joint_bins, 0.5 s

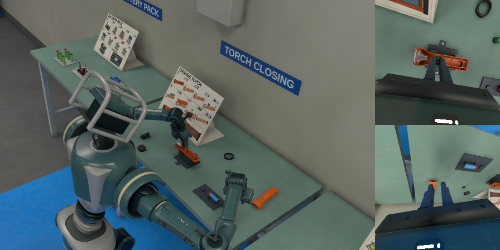R joints 75 82 -71 119 -95 67 12, 451 -332 159, 42 20 -88, -42 91 0, 18. L joints 70 34 -69 96 -122 90 54, 551 153 100, 34 0 -94, -2 -100 -1, 11. Torso joints 354. Base. Camera -487 -1066 1339, 53 62 -58, 78 -62 5

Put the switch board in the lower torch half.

128 128 128 128 128 128 128 41 126 130 128 126 129 125 125 0 128 128 128 128
